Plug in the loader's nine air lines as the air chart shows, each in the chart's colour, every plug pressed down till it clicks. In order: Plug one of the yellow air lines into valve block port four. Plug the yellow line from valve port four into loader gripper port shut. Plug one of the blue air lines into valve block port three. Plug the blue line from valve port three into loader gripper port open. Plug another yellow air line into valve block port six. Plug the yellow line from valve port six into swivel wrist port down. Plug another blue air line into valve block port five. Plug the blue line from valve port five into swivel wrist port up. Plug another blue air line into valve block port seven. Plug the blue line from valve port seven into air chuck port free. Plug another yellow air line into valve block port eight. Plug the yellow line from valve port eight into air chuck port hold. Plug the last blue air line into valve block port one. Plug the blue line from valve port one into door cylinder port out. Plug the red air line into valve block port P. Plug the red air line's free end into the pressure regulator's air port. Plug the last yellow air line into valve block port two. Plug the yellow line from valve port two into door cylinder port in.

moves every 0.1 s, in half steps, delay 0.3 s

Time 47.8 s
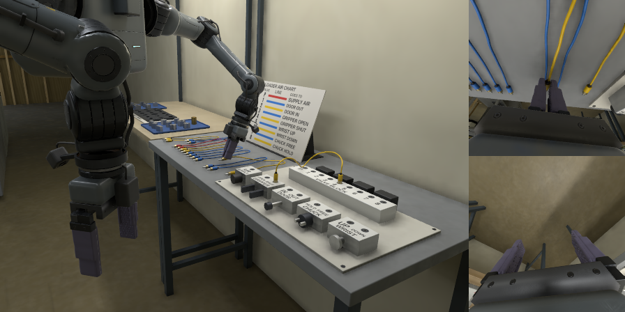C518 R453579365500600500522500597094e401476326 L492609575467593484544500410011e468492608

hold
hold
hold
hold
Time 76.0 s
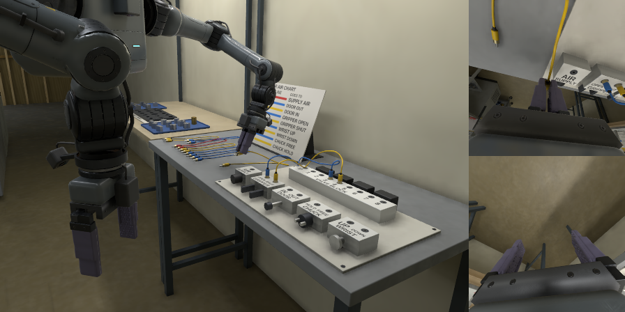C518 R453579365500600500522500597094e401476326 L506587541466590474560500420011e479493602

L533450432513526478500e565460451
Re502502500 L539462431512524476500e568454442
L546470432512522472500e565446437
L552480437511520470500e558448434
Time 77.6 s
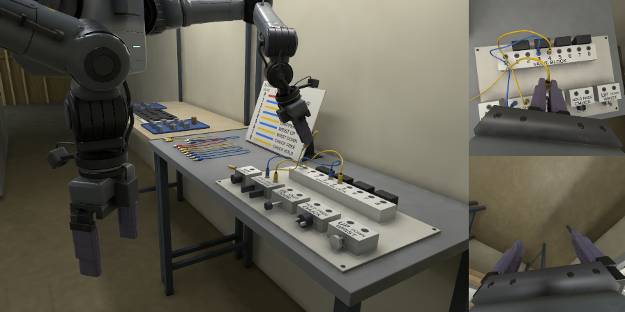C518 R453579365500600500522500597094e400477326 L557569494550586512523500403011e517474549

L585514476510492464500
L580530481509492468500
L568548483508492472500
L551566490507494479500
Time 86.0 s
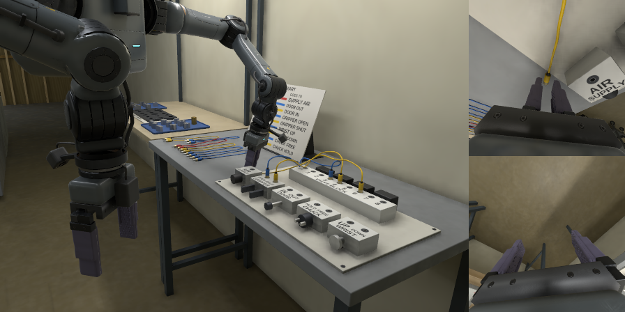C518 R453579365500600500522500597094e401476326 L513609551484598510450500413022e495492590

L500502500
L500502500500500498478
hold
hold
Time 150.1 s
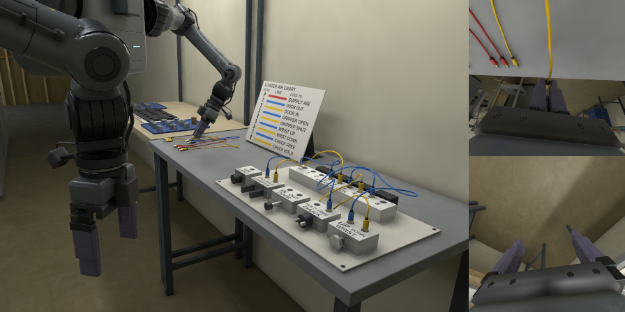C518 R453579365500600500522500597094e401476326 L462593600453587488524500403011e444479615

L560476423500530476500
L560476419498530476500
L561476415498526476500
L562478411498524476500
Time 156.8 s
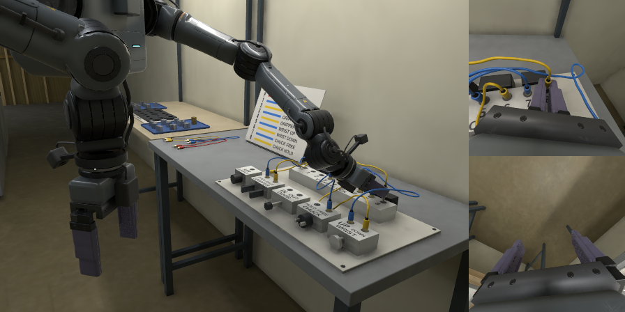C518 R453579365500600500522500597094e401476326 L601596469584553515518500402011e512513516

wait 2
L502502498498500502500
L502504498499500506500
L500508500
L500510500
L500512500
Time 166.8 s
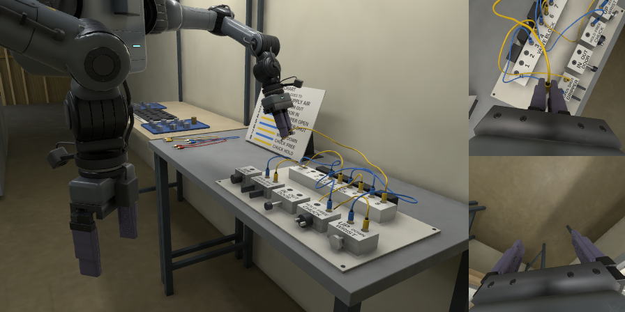C518 R453579365500600500522500597094e401476326 L542570516536588469433501426011e485482599

L527502394477490471500e548534458
L527506390477488469500e555542442
L527510390479486469500e557554430
L525516395479486471500e555564416
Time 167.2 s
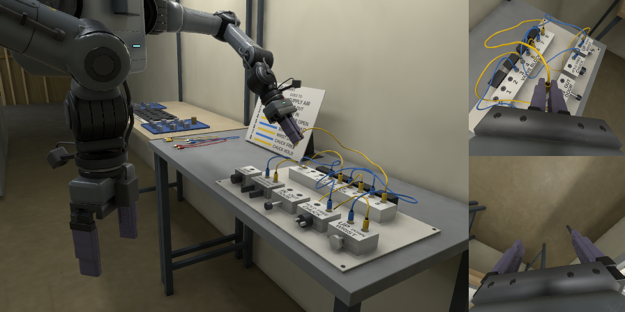C518 R453579365500600500522500597094e401476326 L548570494555572457438500421011e492488593

L519532408484488476500
L516550424487490480500
L510566448491492485500
L505576469494496489500
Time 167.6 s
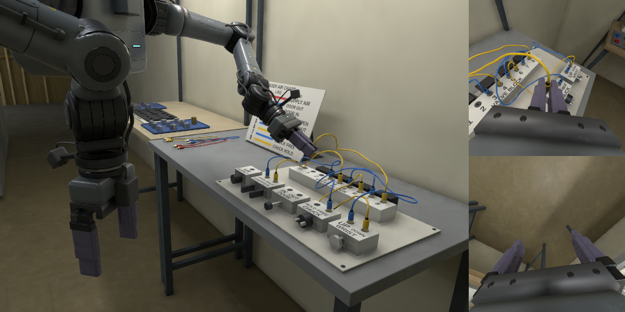C518 R453579365500600500522500597094e401475326 L554573472572552455447500415011e504501575

L503572481497498492500
L502560486497498494500
L501536492
hold
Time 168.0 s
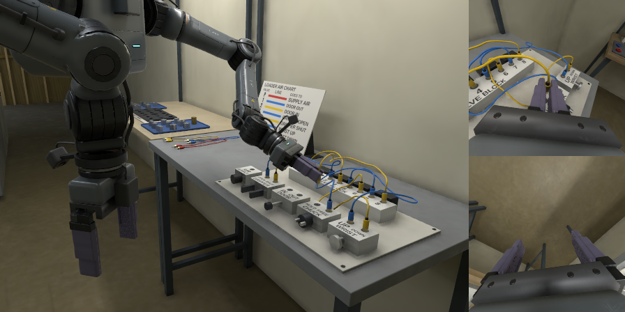C518 R453579365500600500522500597094e401476326 L556588464578543455450500413011e507514561

hold
hold
hold
hold
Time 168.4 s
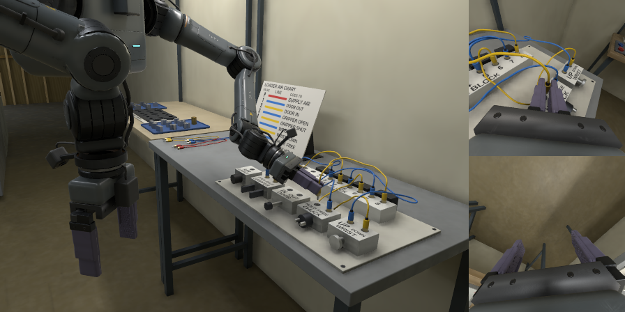C518 R453579365500600500522500597094e401476326 L556592463579542455451500413011e506517558

hold
L500508500
L500516498
L500518498
L500514500
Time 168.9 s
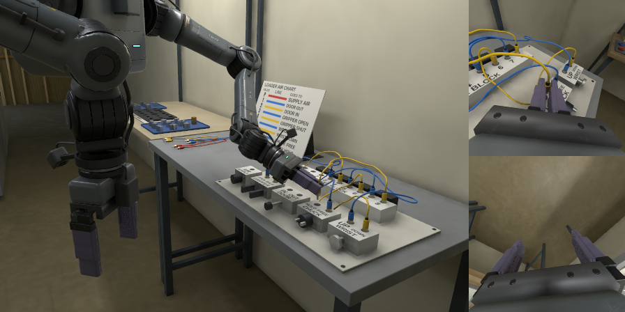C518 R453579365500600500522500597094e401476326 L556593463579542455451500413011e506518558

L500514502
L500516502502500500500
L498518500
L496522503502500502500
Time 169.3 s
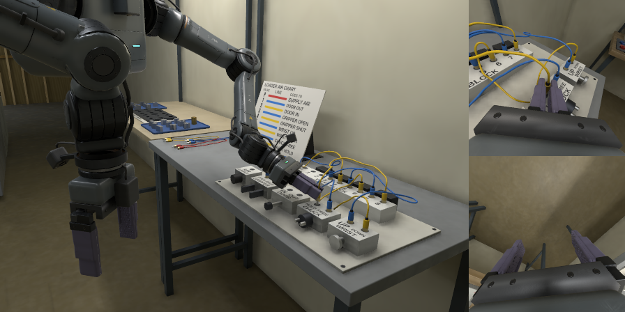C518 R453579365500600500522500597094e401476326 L556596463579542455451500413011e506520556

L496526503503500504500e501504492
L494530503
L494524503
L494522503505500503500
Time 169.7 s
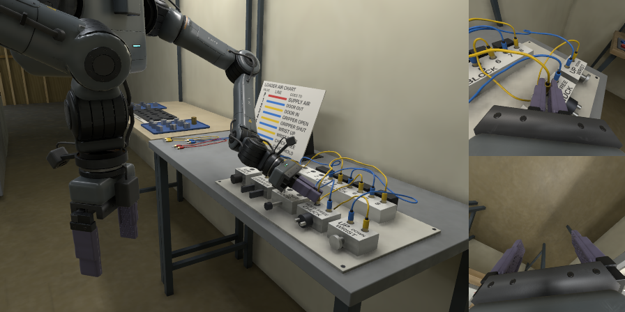C518 R453579365500600500522500597094e401476326 L556599463579542455451500413011e506521555

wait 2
L496512503502500502500
L500504500500500500511
L500502500
hold
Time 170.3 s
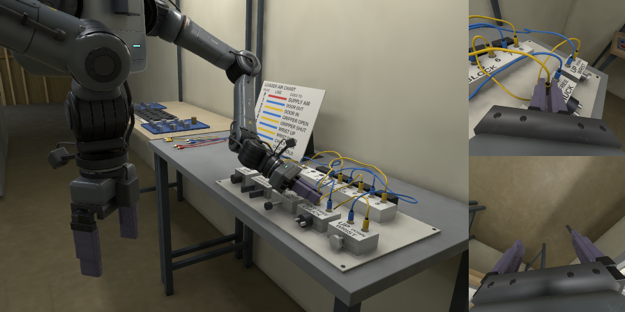C518 R453579365500600500522500597094e401476326 L556599463579541455451500413011e506521554

hold
hold
hold
hold
hold
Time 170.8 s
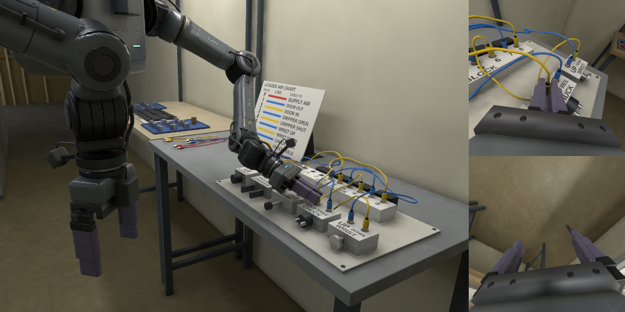C518 R453579365500600500522500597094e401476326 L556599463579541455451500413011e506521554

hold
hold
L480488511
L459474525e484502541
L452460538e480496554
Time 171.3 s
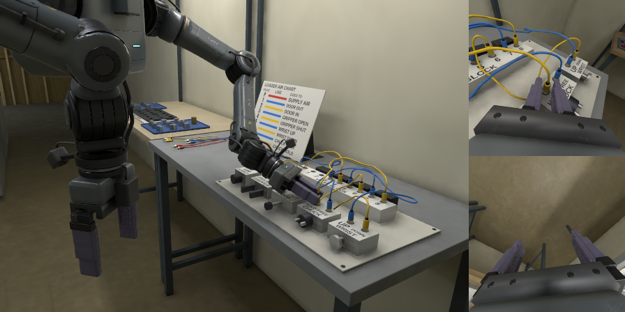C518 R453579365500600500522500597094e401476326 L556599463579541455451500413022e506521554

L455448546502498500500
L462438555500496502500e480474566
L466436566500494502500e467478580
L469450586502494502500
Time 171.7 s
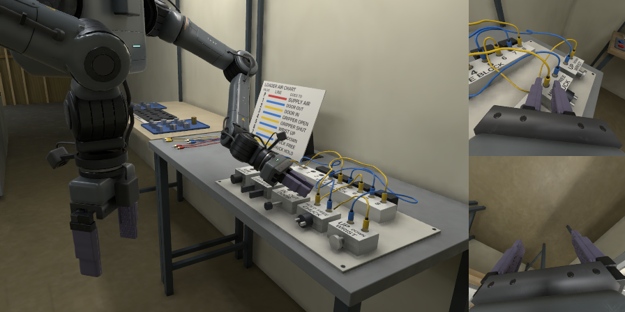C518 R453579365500600500522500597094e401476326 L547592469579542456451500413022e503519565

L475472597503494504500
L481486605503492506500e441468585
L483494606503490506500e434468582
L481500606503490506500
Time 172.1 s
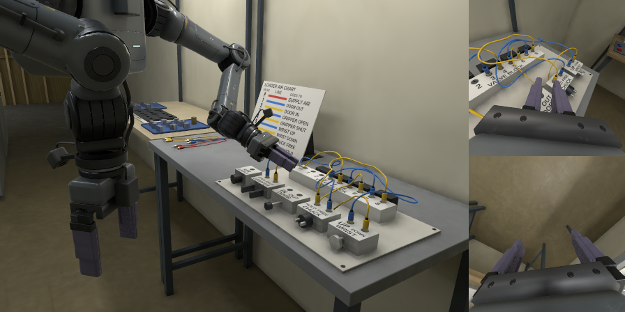C518 R453579365500600500522500597094e401476326 L540580485580544459455500411022e494512583

L481500606501492506500
L479500607501492506500
L473502606503490508500
L466504603506490509500
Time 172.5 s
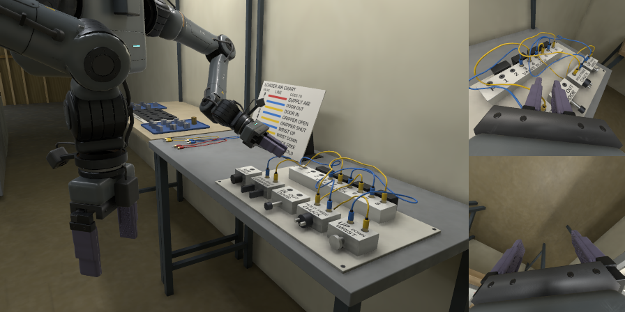C518 R453579365500600500522500597094e401476326 L536579508581549466461500408022e479504599

L460506600504488512500
L453508599504488513500
L449510598505488515500
L447512598505486515500
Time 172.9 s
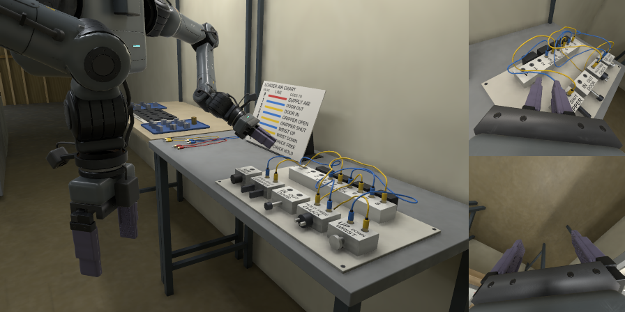C518 R453579365500600500522500597094e401476326 L529580531580554473468500405022e463493610

L447512596505486517500
L444512592503486520500
L438512591504486522500
L434512590504486524500
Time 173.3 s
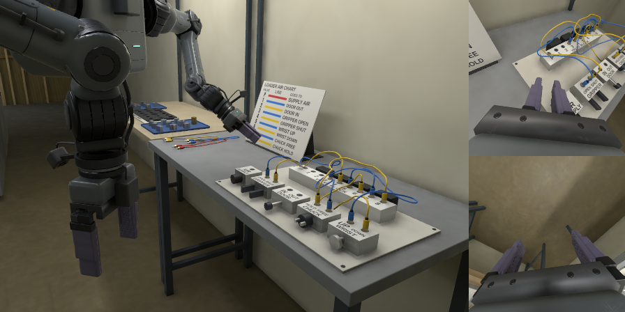C518 R453579365500600500522500597094e401476326 L517582553575564483478500403022e445480615

L431512588504484526500
L429514585505484528500
L426514583503484530500e457454487
L424514581501482530500
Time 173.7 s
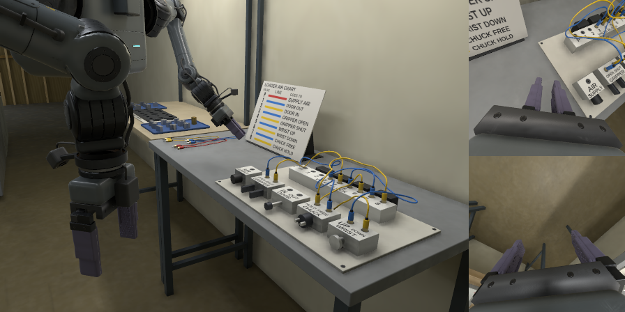C518 R453579365500600500522500597094e401476326 L503584573564576492488500401022e431467614

L424514581501482530500
L425514577499484533500
L429512572498484535500
L434512566498484535500e501484496
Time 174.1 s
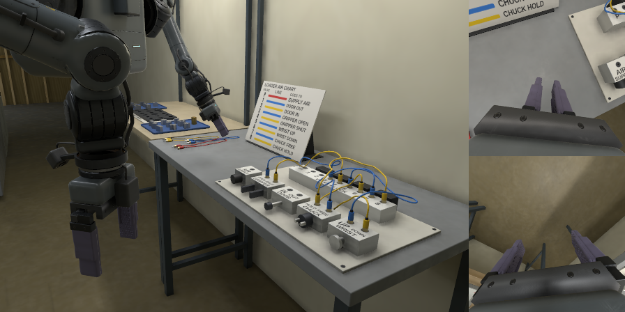C518 R453579365500600500522500597094e401476326 L486587591546589501502500400022e424458612

L437512561497484533500
L438512557495486533500
L440512552493486534500
L444510552493486534500
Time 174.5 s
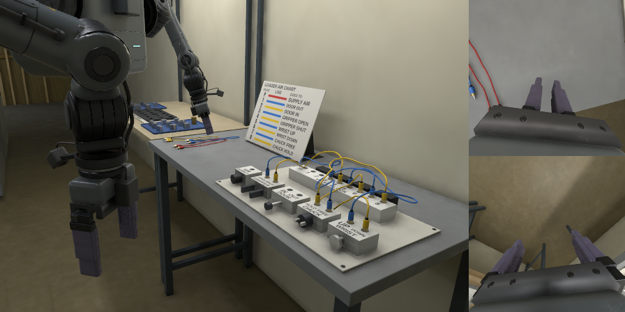C518 R453579365500600500522500597094e401475326 L471590606522597503514500401022e424453610

L442510552493486534500
L442512552491486534500
L444512552491486534500
L446514551491486532500e536540510
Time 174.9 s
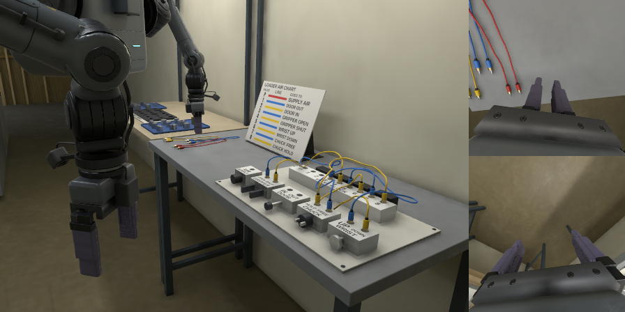C518 R453579365500600500522500597094e401476326 L457593618497600499524500403022e431454611

L445518549489486532500e536548510
L451526545489488530500
L460534539490490526500
L466536530491492522500
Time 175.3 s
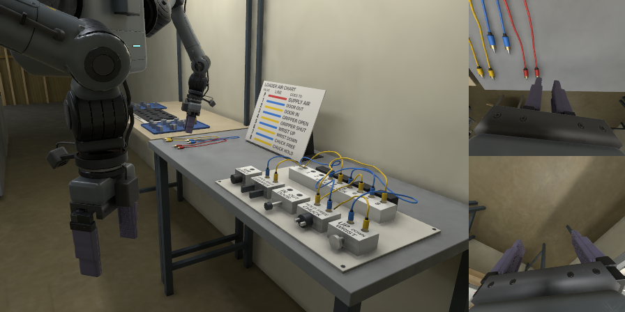C518 R453579365500600500522500597094e401476326 L445596629473596490535500406022e439463613

L475530522493494517500
L486516512498496511500
hold
hold
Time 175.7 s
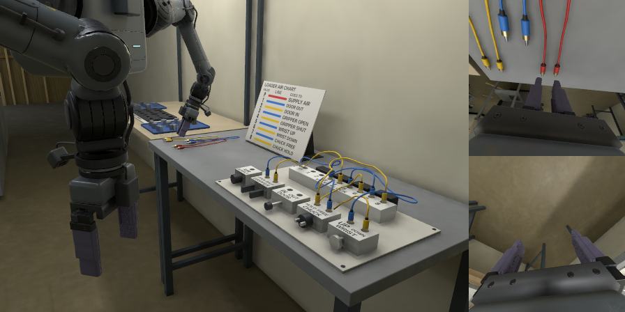C518 R453579365500600500522500597094e401476326 L436603637457588480542499409022e449477614

hold
hold
hold
hold
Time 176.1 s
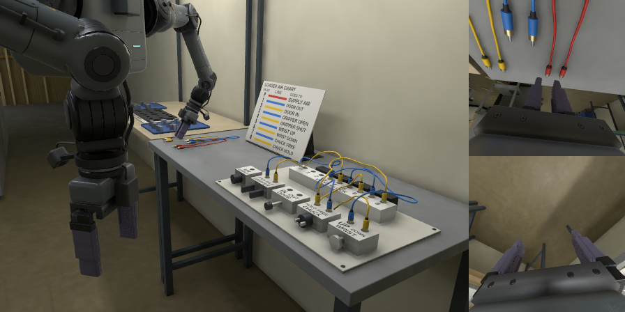C518 R453579365500600500522500597094e401476326 L435604638455587479543500410022e449478614

L500524500500498500500
L500548500498496500500
L500550498
L500538500
L500520502
L500506500
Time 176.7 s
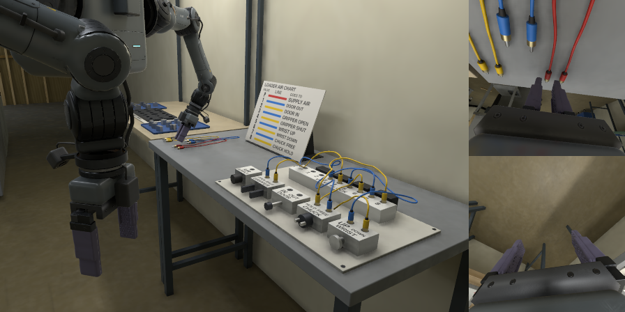C518 R453579365500600500522500597094e401476326 L435610638455586477545500411022e453485614

L498504500
hold
hold
hold
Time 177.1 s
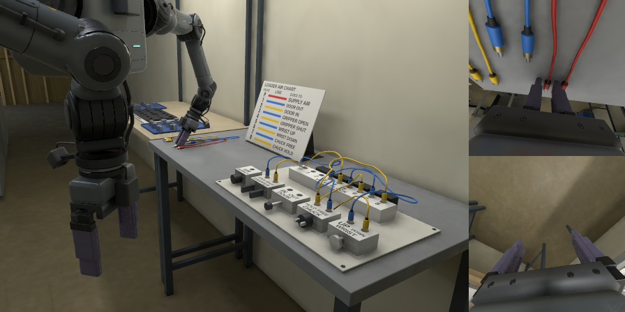C518 R453579365500600500522500597094e401476326 L435613638455586477545500411022e454487613

hold
L500500500500500500478
hold
hold
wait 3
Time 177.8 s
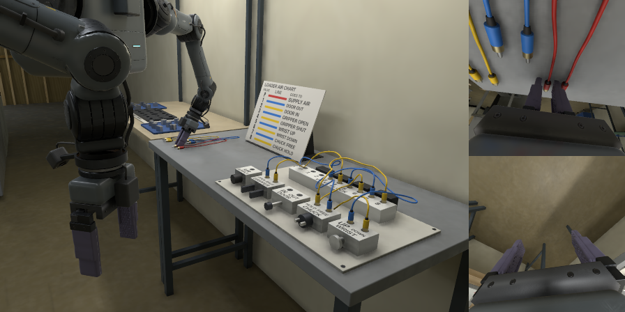C518 R453579365500600500522500597094e401476326 L435613638455586477545500411013e454487613

hold
L499472504500502500500
L494446513500506500500
L484448537500514500500
L475466555498522500500
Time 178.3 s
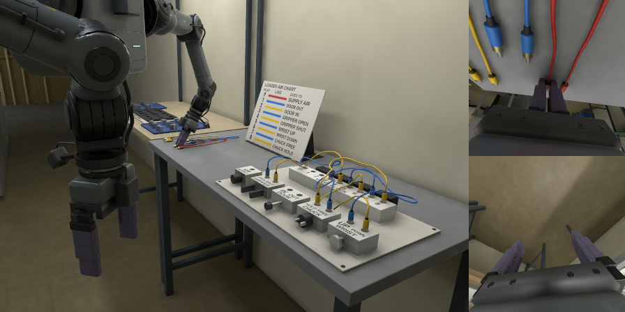C518 R453579365500600500522500597094e401476326 L435611638455586478544500410011e453485614

L471496557500524502500
L476520553500520502500
L485540531500514500500
L494548513
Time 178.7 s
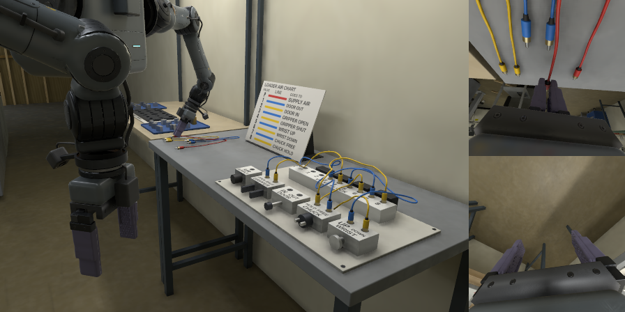C518 R453579365500600500522500597094e401476326 L430604649452586484531500405011e451482614

L498536502
L502518500
hold
hold
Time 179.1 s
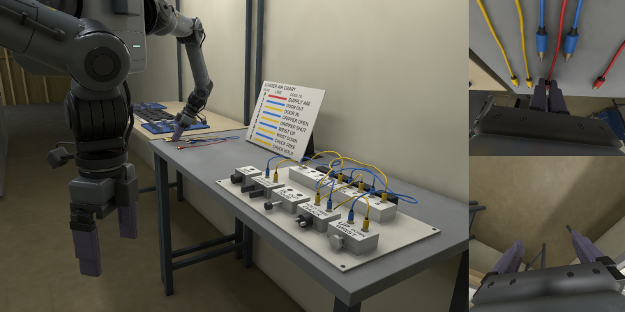C518 R453579365500600500522500597094e401476326 L428613653451586487525499403011e454491613

L500500500
hold
L500500500500498500500
L498500502500484500500
L496500503500474500511
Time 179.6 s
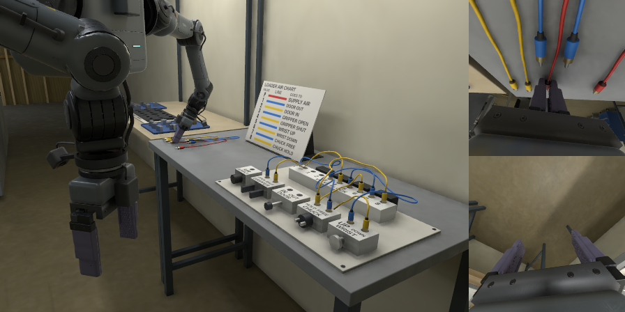C518 R453579365500600500522500597094e401476326 L428613653451586487525500403011e455492613

L498498502500480500500
hold
hold
hold
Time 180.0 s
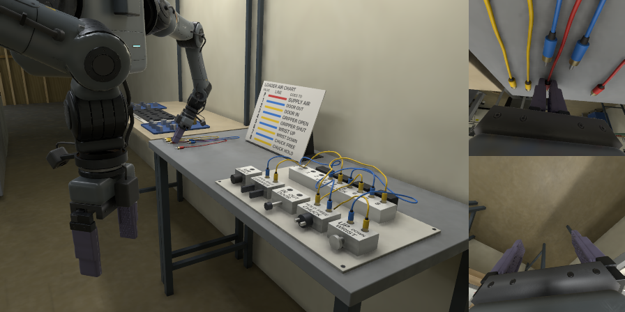C518 R453579365500600500522500597094e401476326 L428613653453586481538500407011e455494612

hold
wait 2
L500478500
L506458501
L531456505502498498500
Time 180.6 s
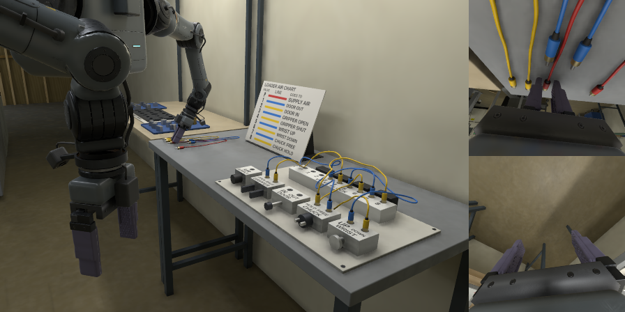C518 R453579365500600500522500597094e401476326 L428613653454586480538500408022e455494612

L555468503503496493500
L571484503503496491500
L576494504503494491500
L567500503503496493500
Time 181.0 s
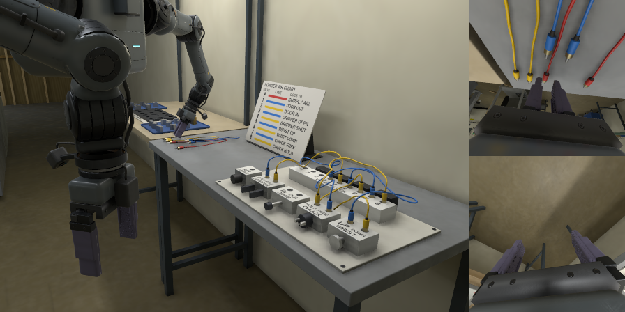C518 R453579365500600500522500597094e401476326 L434605654456588481540500408022e453486613

L551502502503496495500
L527504502
L508502501
hold
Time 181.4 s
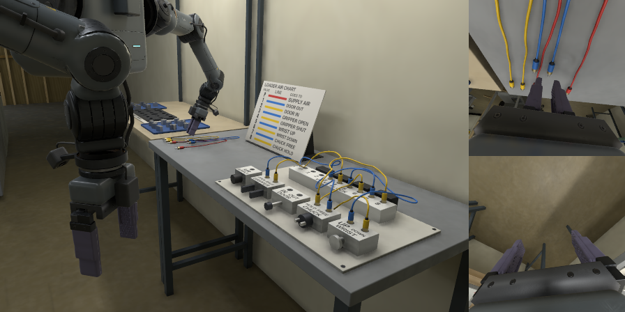C518 R453579365500600500522500597094e401476326 L449604655461590482543500410022e455488613

hold
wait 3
L500518500
L500534500
L501540496
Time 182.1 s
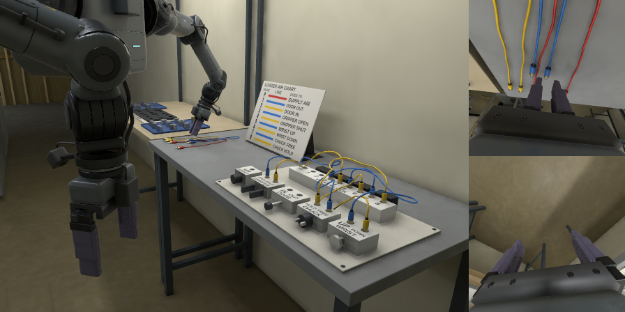C518 R453579365500600500522500597094e401476326 L450604655462591482543500410022e456489613

L500536498
L500526500
L500514502
hold
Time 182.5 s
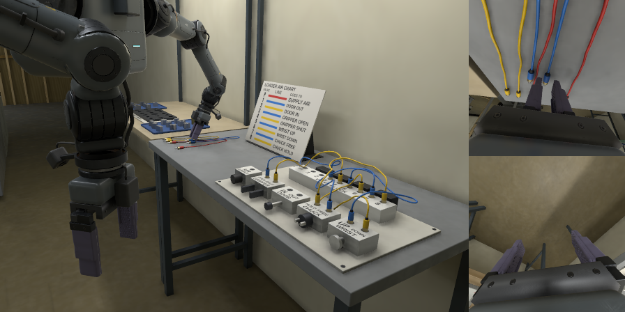C518 R453579365500600500522500597094e401476326 L450611655461590482543500410022e458496611

L500502500
L500502500500500500478
hold
hold
hold
